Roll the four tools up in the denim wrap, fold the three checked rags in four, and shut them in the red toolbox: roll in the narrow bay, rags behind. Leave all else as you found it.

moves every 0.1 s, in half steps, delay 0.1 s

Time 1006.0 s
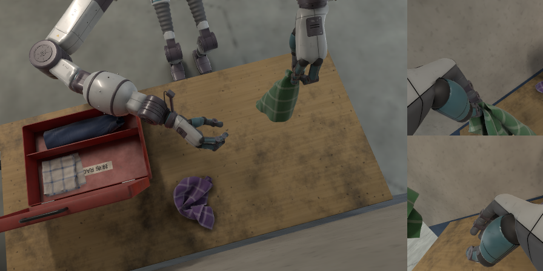C573 R510760339588542523530492405026t522535654i530581655m506581654e353745404 L558677346503598479487521597000t521453654i530436655m505438654e599707453

hold
hold
hold
hold
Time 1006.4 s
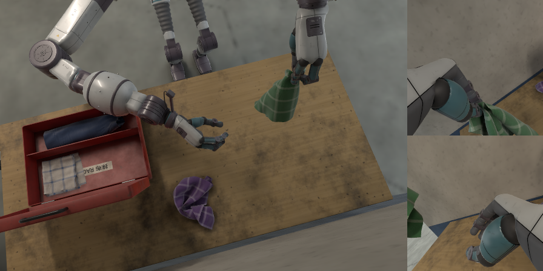C573 R510760339588542523530491405026t522535654i530581655m506581654e353745404 L558677346503598479487521597000t521453654i530436655m505438654e599707453

hold
hold
hold
hold
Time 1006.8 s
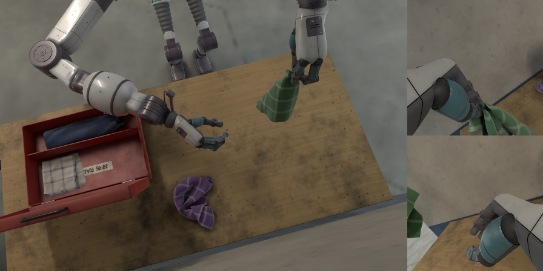C573 R510760339588542523530491405026t522535654i530581655m506581654e353745404 L558677346503598479487521597000t521453654i530436655m505438654e599707453

hold
hold
hold
hold
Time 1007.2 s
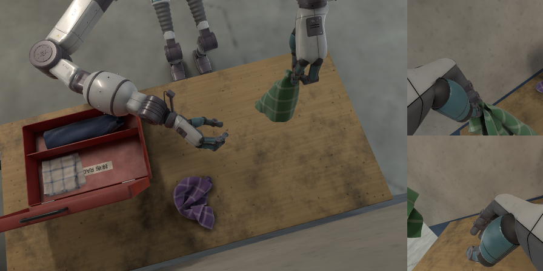C573 R510760339588542523530491405026t522535654i530581655m506581654e353745404 L558677346503598479487521597000t521453654i530436655m505438654e599707453

hold
hold
hold
hold
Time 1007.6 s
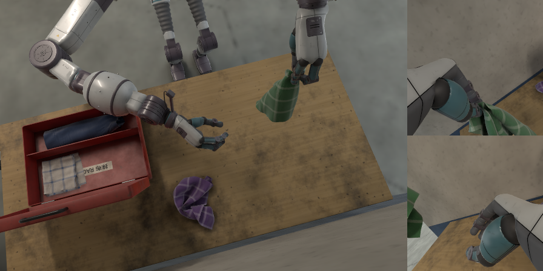C573 R510760339588542523530491405026t522535654i530581655m506581654e353745404 L558677346503598479487521597000t521453654i530436655m505438654e599707453

hold
hold
hold
hold
